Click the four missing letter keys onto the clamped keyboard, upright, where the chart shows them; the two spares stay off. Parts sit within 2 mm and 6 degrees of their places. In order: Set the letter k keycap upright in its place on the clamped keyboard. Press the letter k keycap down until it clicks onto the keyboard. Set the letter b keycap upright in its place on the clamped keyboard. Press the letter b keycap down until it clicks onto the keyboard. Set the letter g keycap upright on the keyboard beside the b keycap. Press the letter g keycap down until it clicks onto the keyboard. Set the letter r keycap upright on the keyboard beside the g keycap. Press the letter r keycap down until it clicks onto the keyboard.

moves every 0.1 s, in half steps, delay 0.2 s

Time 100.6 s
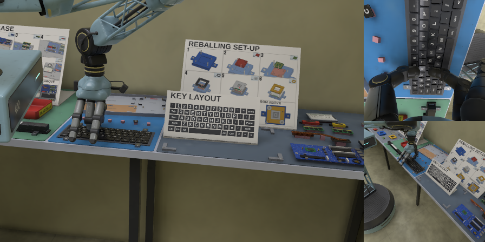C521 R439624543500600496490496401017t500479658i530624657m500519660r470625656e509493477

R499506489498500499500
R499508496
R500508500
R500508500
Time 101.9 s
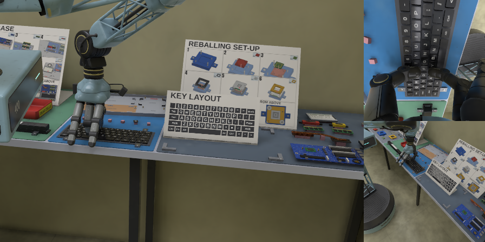C521 R439625541500600495489496401015t500480657i530624657m500518660r470625657e509493477

R501448498t500500499e502470480
R500468500e502484488
R499490502t500501498
hold
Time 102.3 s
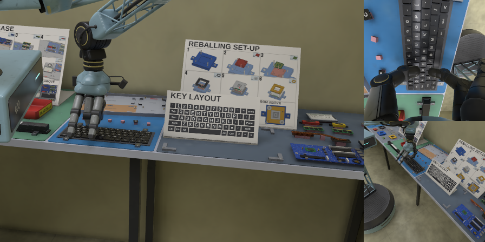C521 R439617541500600495490495401016t500479659i530624657m500518660r470625657e509488474

hold
R503486490507500498500t500498500m500502500
R506472483514500496500t500494500m500506500
R507456473521500494500t500491500m500509500
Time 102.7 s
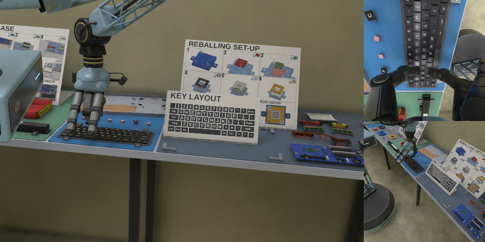C521 R439617541500600495490495401016t500479658i530624657m500518660r470625657e509487473

R507448471526500492500t500489500m500511500
R509444467528500490500t500488501m500512500e506442430
R509442465528498490500t500488505m500512505e508450425
R509446467528498492500t500487511m500512511
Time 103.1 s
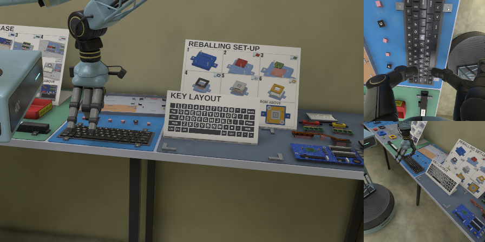C521 R441607536506599512490512401035t500470658i530624657m500528660r470625657e510475461

R509452471525500494500t500490511m500506510
R507462479519500494500t500494508m500506508
R505472485515500494500t500495505
R502486492t500495503m500502502
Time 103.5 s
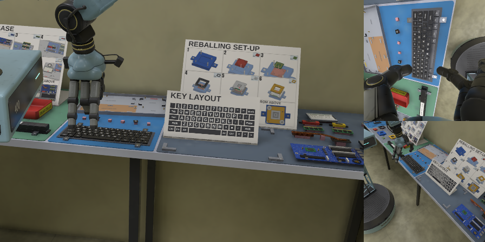C521 R443596530511594531492532406061t500456668i530624657m500541670r470625657e511467447

Rt500497501
Rt500501499
Rt500504498
R501500498t500503498
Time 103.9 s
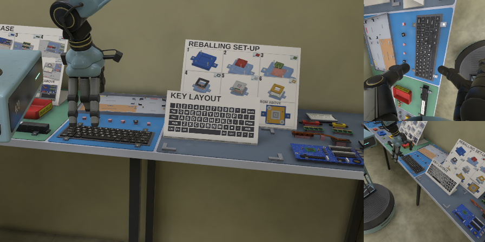C521 R443593529513593535492537407070t500451673i530624657m500544673r470625657e511466444

Rt500502499
hold
hold
hold
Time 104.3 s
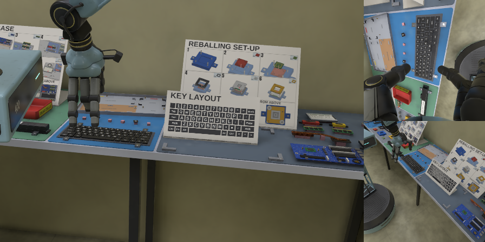C521 R443593529513593535492536407066t500454671i530624657m500544673r470625657e511466444

hold
hold
hold
hold
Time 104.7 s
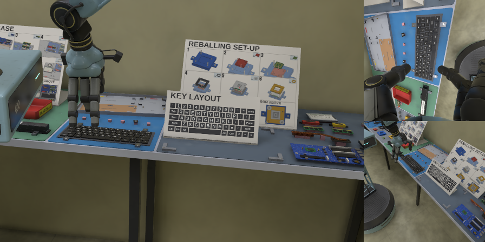C521 R443593529513593535492536407066t500455671i530624657m500544673r470625657e511466444

hold
hold
hold
hold
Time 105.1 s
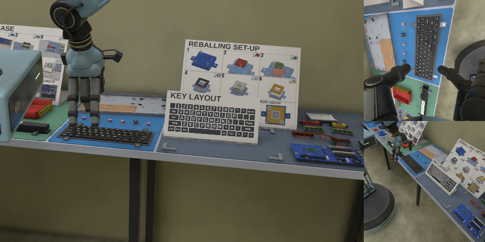C521 R443593529513593535492536407066t500454671i530624657m500544673r470625657e511466444

done
